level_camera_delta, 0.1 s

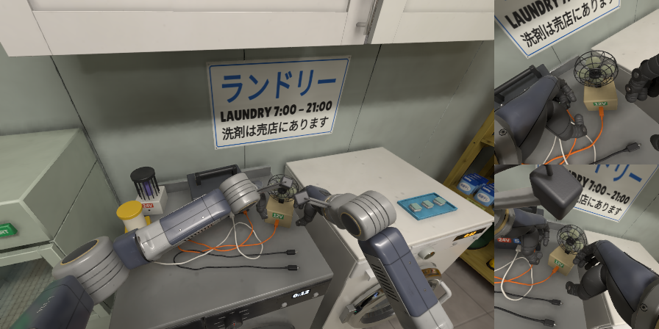R 144 450 409, -29 93 21, 12 -18 98, 40, tips 15 21 124, 21 75 125, 4 76 125, -12 77 122, -27 79 109. L 53 489 471, 31 94 10, 8 8 -99, 16, tips 16 -24 106, 17 -66 107, 6 -44 74, -10 -41 66, -22 -39 60. Base. Camera 1463, 0 57 82, 100 0 0

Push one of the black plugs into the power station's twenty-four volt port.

R528478520499484491505t500496500i500501500m500501500r500500500l500500500 L522521462498503492496t501496500i500500500m500500500r500500500l500500500 B500500500
